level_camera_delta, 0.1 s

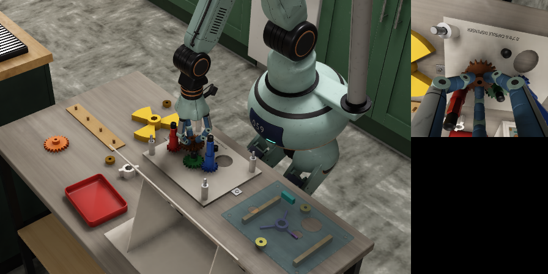R -18 1071 1334, 1 100 1, 34 1 -94, 16, tips 0 -16 146, 14 8 146, -14 8 146. Base. Camera 1115, 1 63 78, 100 -2 0

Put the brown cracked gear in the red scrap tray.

R500473500500500500485t500508496i491496495m511494494 B500500500
